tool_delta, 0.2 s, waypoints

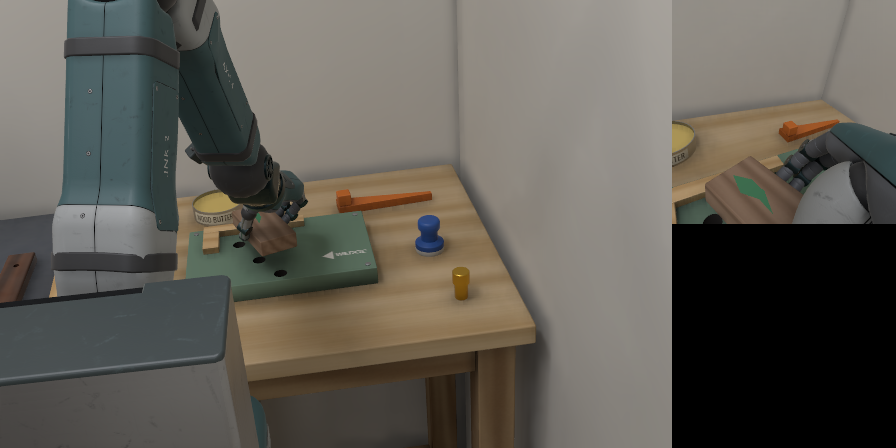R -161 617 1145, -36 86 37, 71 -1 71, 55, tips 15 10 124, 21 83 125, 4 77 125. Base. Camera 700, -4 48 88, 100 9 0

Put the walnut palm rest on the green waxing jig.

R494499510501500500485t500510499i500498500m500492498 B500500500
